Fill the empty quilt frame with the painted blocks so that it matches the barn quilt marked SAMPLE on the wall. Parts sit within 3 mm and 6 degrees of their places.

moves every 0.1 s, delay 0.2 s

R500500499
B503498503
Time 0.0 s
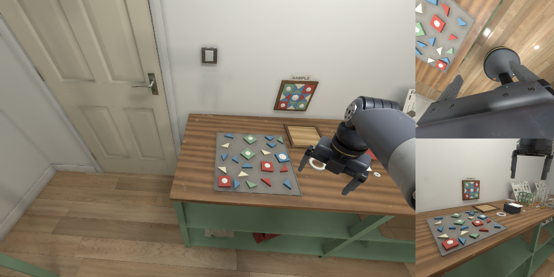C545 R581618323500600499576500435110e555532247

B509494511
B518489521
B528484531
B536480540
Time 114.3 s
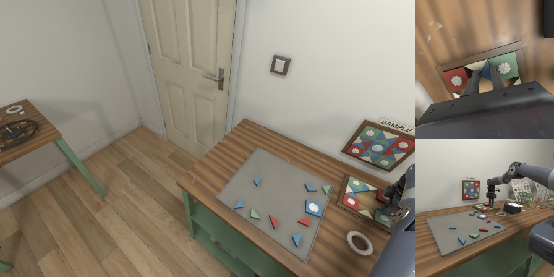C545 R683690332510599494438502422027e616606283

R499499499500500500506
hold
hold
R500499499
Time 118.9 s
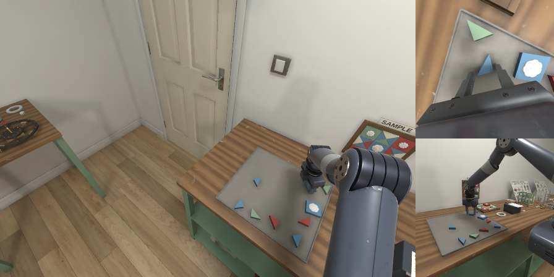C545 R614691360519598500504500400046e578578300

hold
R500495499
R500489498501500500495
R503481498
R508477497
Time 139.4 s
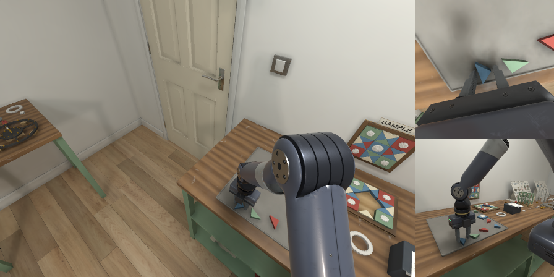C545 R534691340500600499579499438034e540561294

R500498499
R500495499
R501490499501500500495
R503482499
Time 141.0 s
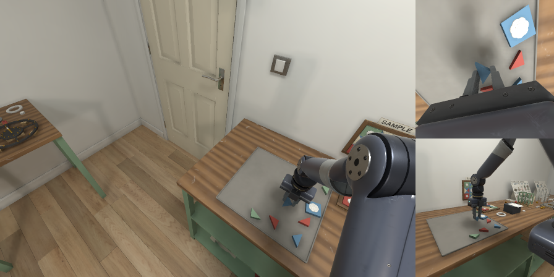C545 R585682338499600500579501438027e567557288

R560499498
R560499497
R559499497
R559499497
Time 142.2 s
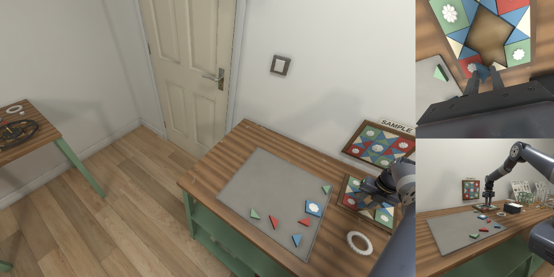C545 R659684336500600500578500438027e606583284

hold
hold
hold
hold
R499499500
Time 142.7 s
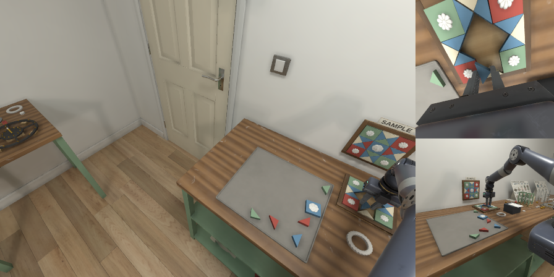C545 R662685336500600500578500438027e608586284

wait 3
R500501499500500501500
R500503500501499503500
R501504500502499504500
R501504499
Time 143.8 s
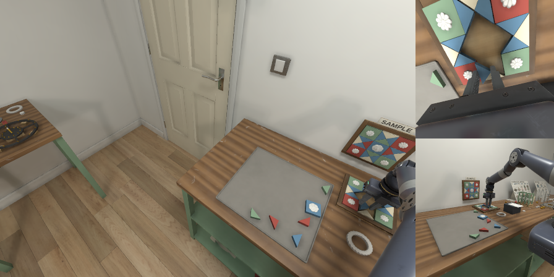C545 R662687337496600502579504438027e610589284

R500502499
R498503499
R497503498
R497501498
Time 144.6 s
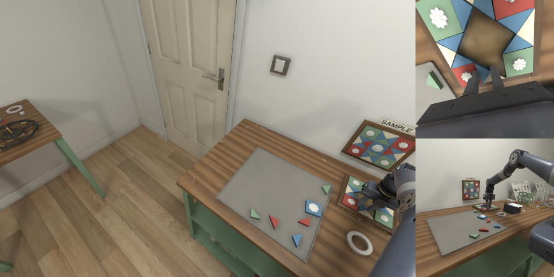C545 R661690336495600502579505438027e610591284

hold
hold
R500494499
R498489498
R491484496
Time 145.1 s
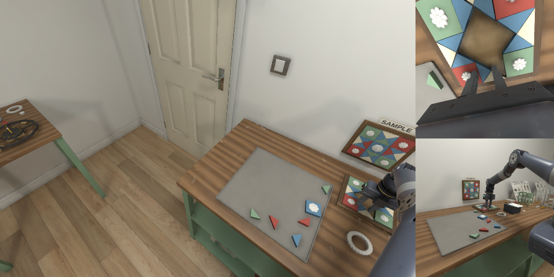C545 R661690336495600502579505438033e610591284

R481482493500500499507
R465487487
R452495482
R444499479500500499500
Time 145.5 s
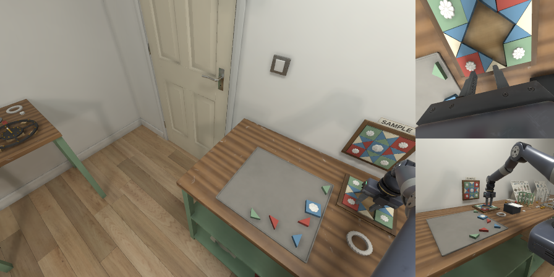C545 R656683334496600502579504438040e607583282

R442500478
R440500477499500500500
R440500477499500500500
R441499478
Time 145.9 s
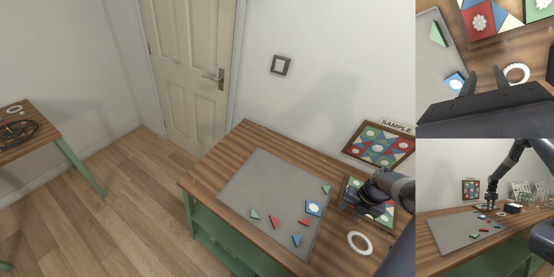C545 R631683325497600502579503438040e595565279

R441499478500500499500
R442500478
R443500478499500500500
R446502479499500500500
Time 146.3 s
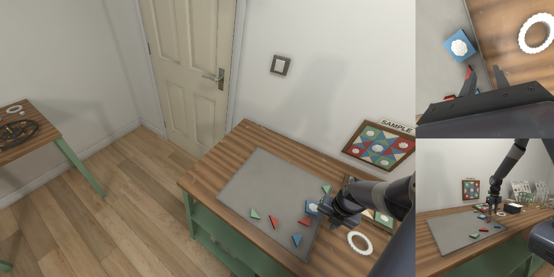C545 R606683316499600501579501438040e582554277

R453503482
R468504487
R484503493500500500500
R494502497
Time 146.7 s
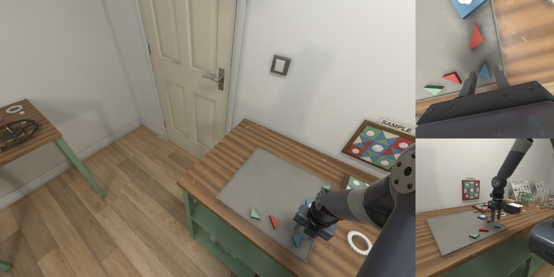C545 R584684308500600500579500438040e571548276

hold
hold
hold
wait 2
R501500499
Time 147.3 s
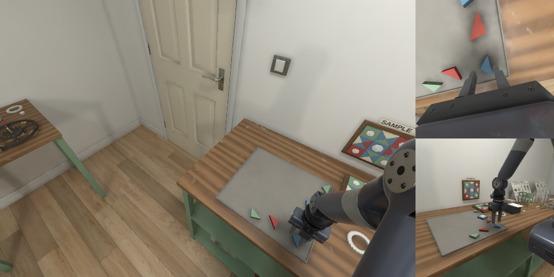C545 R581685307500600500579500438040e569548276

hold
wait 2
R500504499
R501509499
R501512499
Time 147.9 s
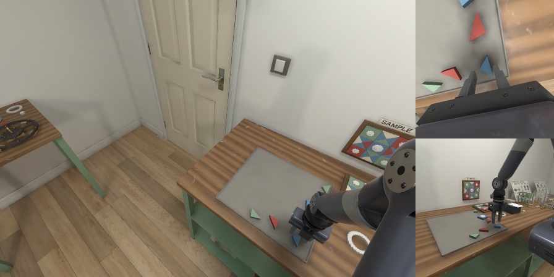C545 R582685307500600500579500438040e569548276

R501512500500501500500
R500510500
R500505499
R500502499
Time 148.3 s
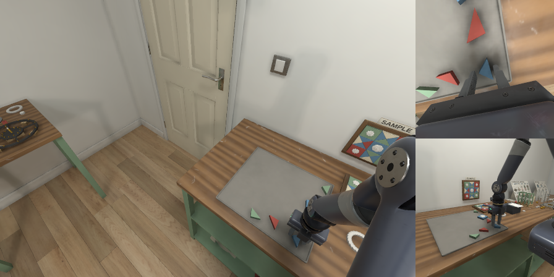C545 R582690307500600500578500438040e571551280

R500500499500500500483
hold
hold
hold
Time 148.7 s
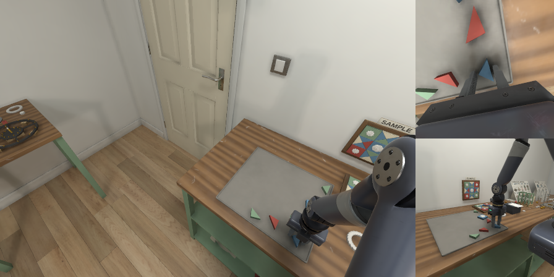C545 R582692307500600500578500437034e571552281

hold
R501495499
R501489499500500500495
R503482500
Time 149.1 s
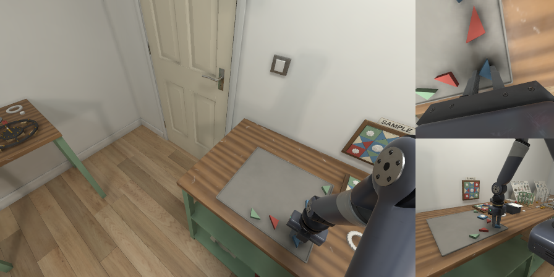C545 R582691307500600500578500438027e571552281

R508478501
R522483505
R537491510
R548497514
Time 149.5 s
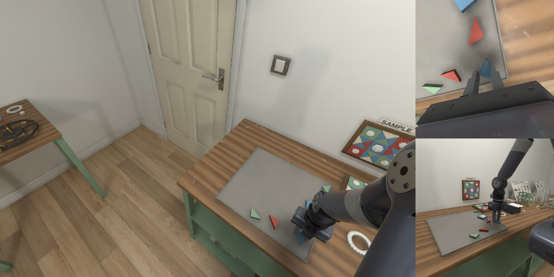C545 R585684308500600500578500438027e570548276

R555499515
R558499516
R558499516
R557499516
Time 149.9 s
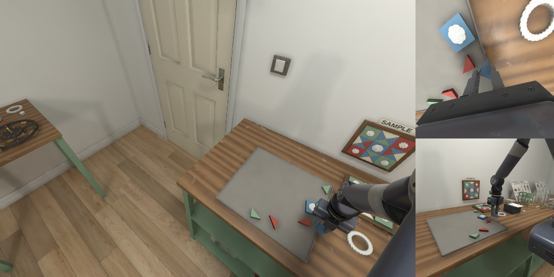C545 R606682314499600500578500438027e579551275

R558499516
R557499516
R557499516
R557499516
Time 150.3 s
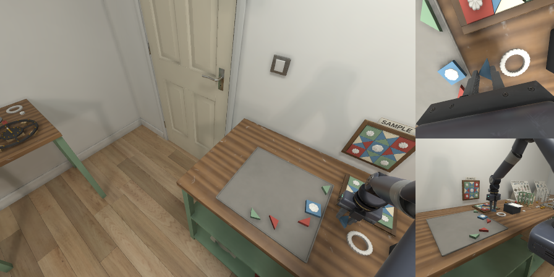C545 R632682321499600500578500438027e592560277

R556500516
R552502515
R544504513
R530505508
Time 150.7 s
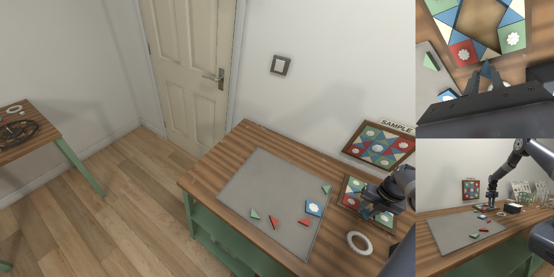C545 R656683329499600500578500438027e604575280

R515504504
R505502501
R501500500
hold
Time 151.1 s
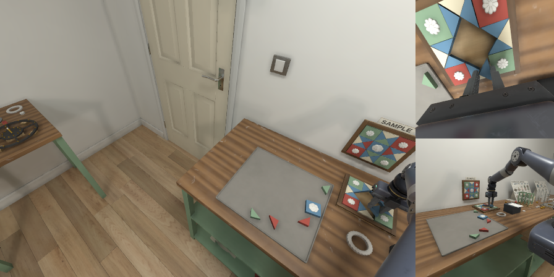C545 R667685332500600500578500438027e611588281

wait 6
R499500499
R499502499
R499504499
R499505499
R499505499
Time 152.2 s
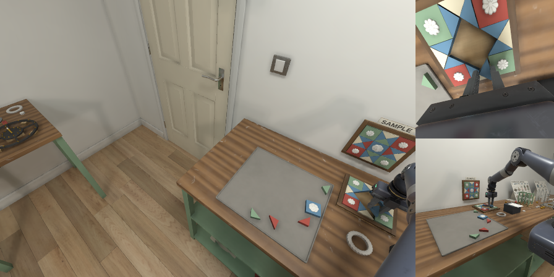C545 R667686332500600500578500438027e611588281

R500505499
R500505499
R500504499
R499503499
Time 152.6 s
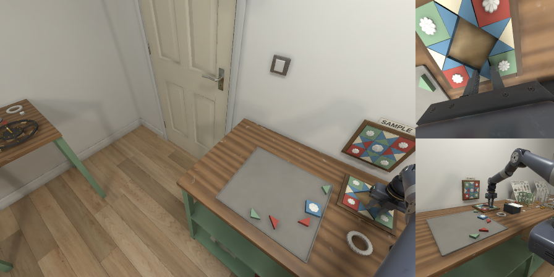C545 R667688332500600500578500438027e611589282

R498503497
R498502496
R499500497
R499500499500500500510
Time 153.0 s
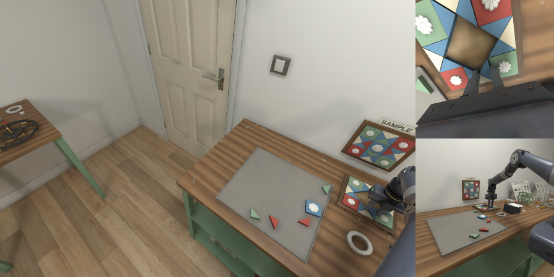C545 R667690331500600500578500438027e611590282

R499500499500500500506
hold
hold
hold
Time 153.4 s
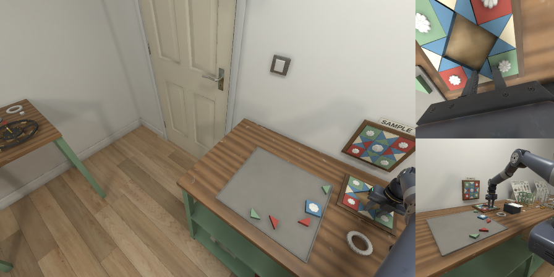C545 R667691331500600500578500438033e611590282

hold
R500494499
R498488499
R489482498500498500500
R478480497500495500507
R462486496501491500500
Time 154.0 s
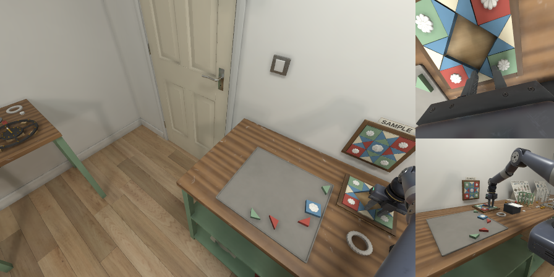C545 R666688331500600500578500438033e611588281

R447494495501488500500
R440498495501486500500
R438499495501485500500
R436500494501485500500
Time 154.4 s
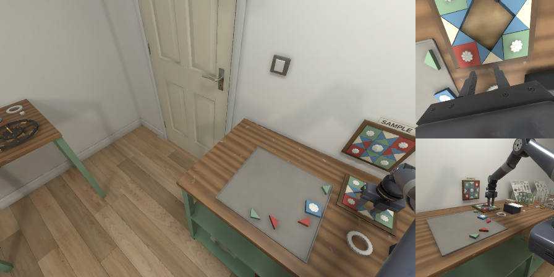C545 R651683330500600501585501448040e602573280

R436500494502485500500
R436500494502485501500
R436499493501485501500
R437499493501485500500
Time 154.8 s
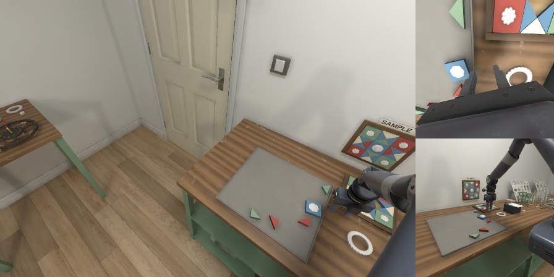C545 R624683328501600504595501468040e589561280

R438499494502486500500
R436500494502485500500
R438500494501485500500
R443501495501487500500
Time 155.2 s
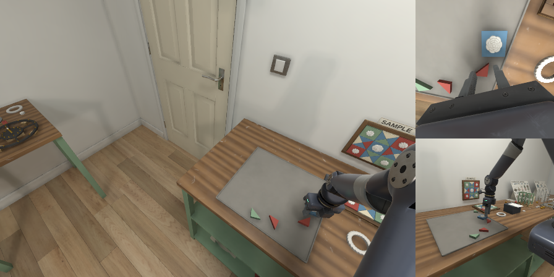C545 R596683325500600506600501490040e575553280

R449503495501488500500
R466504496501492500500
R482503498501496501500
R494502499
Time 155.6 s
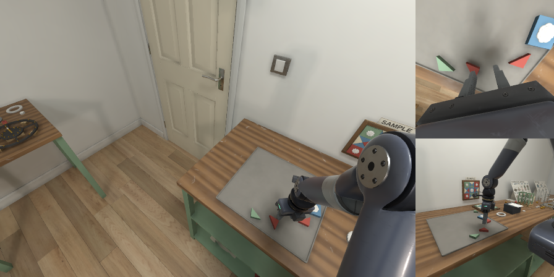C545 R571683323500600507599500511040e562549281

hold
R500499499500500500500
hold
hold
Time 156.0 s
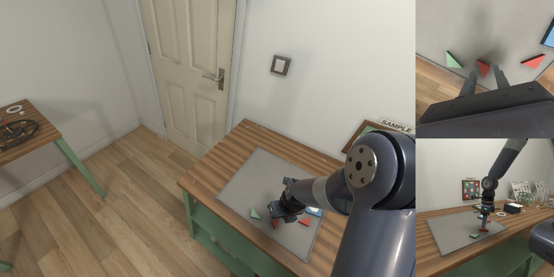C545 R566685323499600508599500515040e559549281

hold
hold
R501500499
hold
R501500499
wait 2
R500504499501500500500
R500509500502500501500
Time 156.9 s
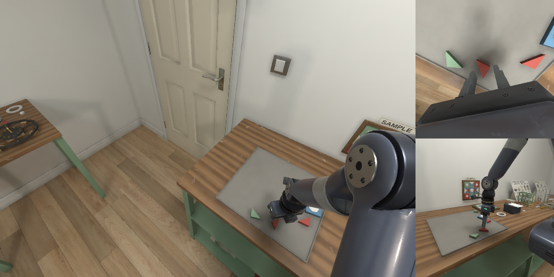C545 R567685323499600508599500515040e559549281

R500513500
R501513499501500500500
R501510499
R500505499
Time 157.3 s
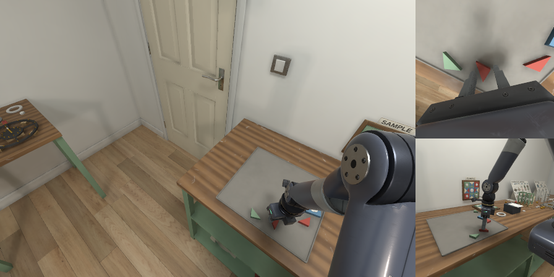C545 R567689323498600510599500515040e560552284

R500502500
R500500499500499500483
hold
hold
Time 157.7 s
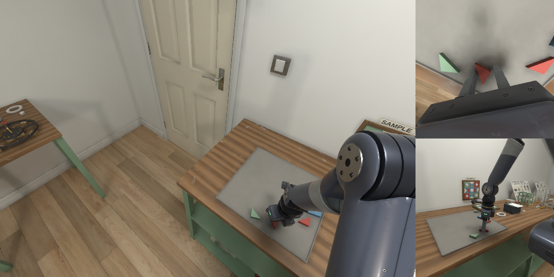C545 R567691323498599510599500515040e561554286

hold
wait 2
R500499499501500500495
R500495499
R501489499500501500500
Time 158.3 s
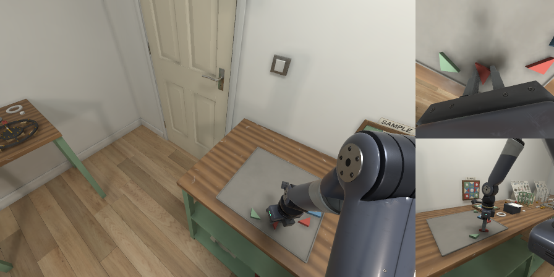C545 R567691323498599510599500515027e561554286

R504482500
R509477501500502500500
R523483502500505500500
R538492504500508500500
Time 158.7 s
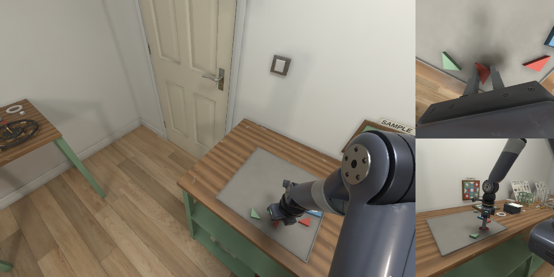C545 R567687323499599510599500515027e561551283

R551497506499510500500
R557499507499511500500
R561499508500512500500
R560499508500512499500
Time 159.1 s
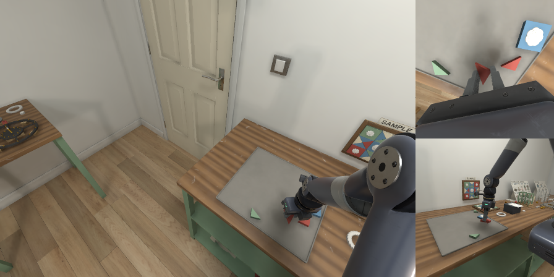C545 R582682325499599510600500504027e568550280

R560499507500512499500
R560499507500513499500
R559499508500512499500
R560499508500512499500
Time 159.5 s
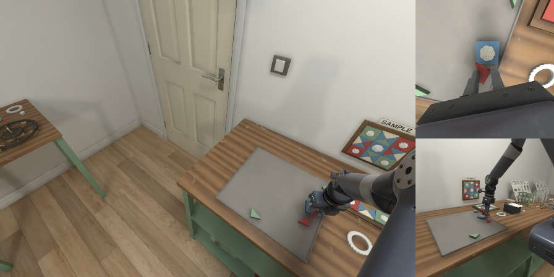C545 R608682329501600509599501485027e581556280

R561499508500513499500
R560499508501513499500
R560499507501512500500
R559499507501512500500
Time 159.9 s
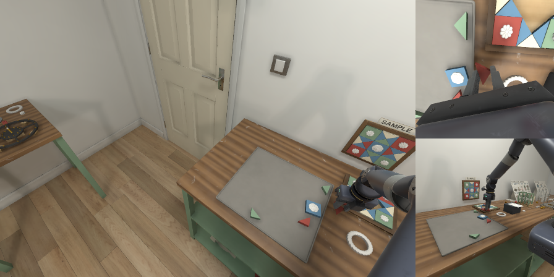C545 R634682332503600509594500467027e593565280

R559499508500512499500
R558499508500512499500
R554502507501511499500
R547504506501510499500
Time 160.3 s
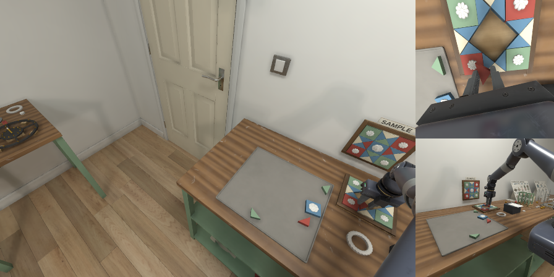C545 R661682336504600508587500450027e606579281

R530504504501506499500
R516504502501503499500
hold
R501500500
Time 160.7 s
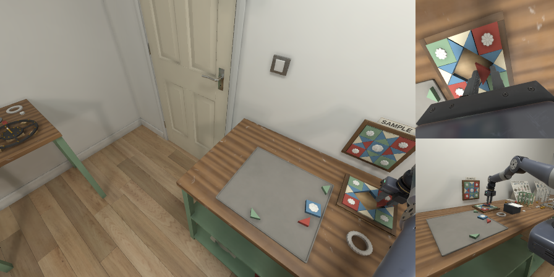C545 R680684338505600508579501439027e615599282

hold
hold
hold
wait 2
R499499499
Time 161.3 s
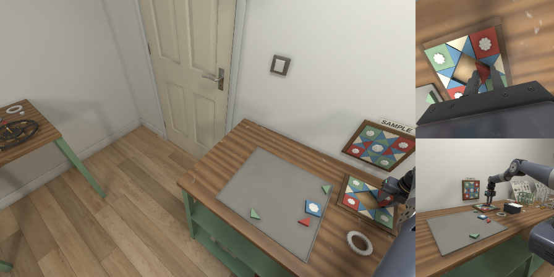C545 R682685339506599508578500438027e616602282

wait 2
R499499500
R499501500499500502500
R499504499498500504500
R500505499499500504500
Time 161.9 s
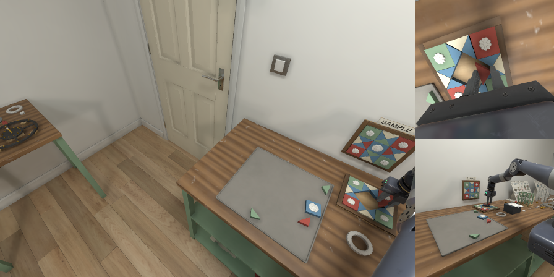C545 R682685339506599508578500438027e615601282

R499505499
R499505499500500501500
R499504499
R500503499
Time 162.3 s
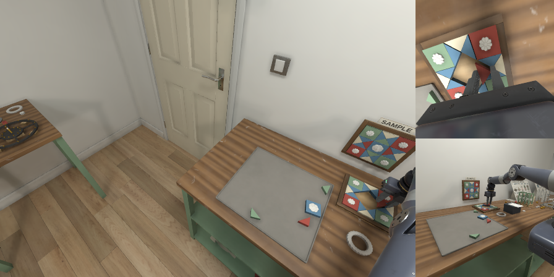C545 R681687339501600507578503438027e617609282

R500503499
R500503498
R501503497
R502502497
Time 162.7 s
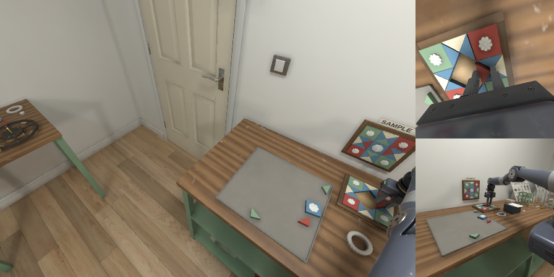C545 R682689339501600507578503438027e617612282

hold
R500499499500500500510
R500498499500500500506
hold
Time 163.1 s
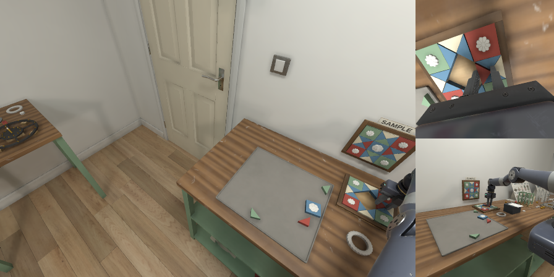C545 R682690338501600507578503438027e617613282

hold
hold
hold
R498495499
R497489499
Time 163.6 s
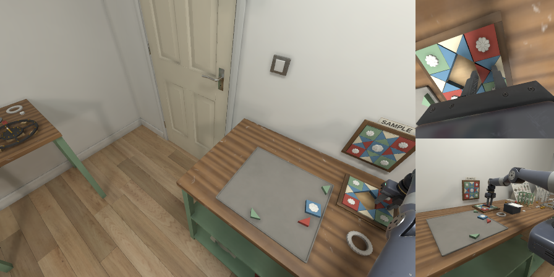C545 R682690338501600507578503438033e618613282

R491482499500498499500
R481481498499495499507
R467486498499492500500
R455495497499489500500
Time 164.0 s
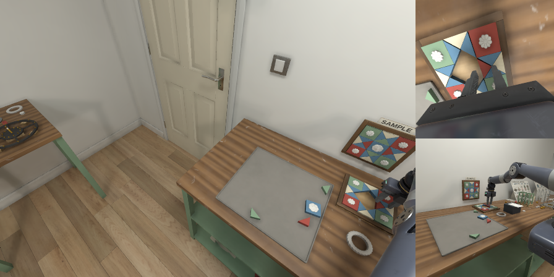C545 R679685338501600506580503440034e616606282

R445498496499486499500
R440499494499485499500
R438500494499485500500
R437500494499485500500
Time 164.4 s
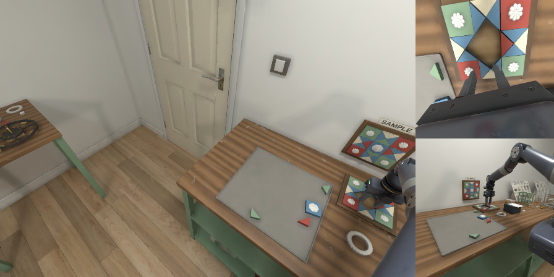C545 R659683337502600505589501455040e607583282

R438500494499485500500
R438499494499484500500
R438499495498484501500
R439500495498485501500
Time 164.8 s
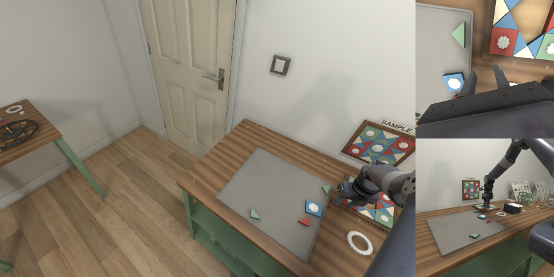C545 R632683335502600505597499477040e594568283

R438500495499485500500
R439499494500485500500
R438499494499484500500
R438500495499484500500
